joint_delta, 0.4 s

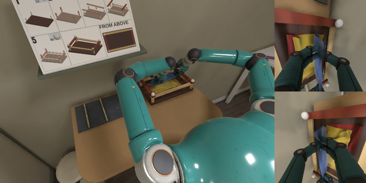R joints 109 73 -73 104 -109 71 57, 640 -218 121, 53 2 -85, -85 -6 -53, 0, tips 0 -5 147, 12 6 148, -12 6 148. L joints 131 31 -93 81 -104 72 86, 630 -53 112, 53 2 -85, 85 4 53, 0, tips 0 5 143, 12 -8 145, -12 -9 145. Torso joints 380. Base. Camera -29 322 719, 68 -24 -69, -36 -93 -3

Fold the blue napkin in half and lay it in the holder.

R501498500497516510493500t500517491i500485493m500488494 L496500505498514504493500t500494497i500506498m500506497 B500500500
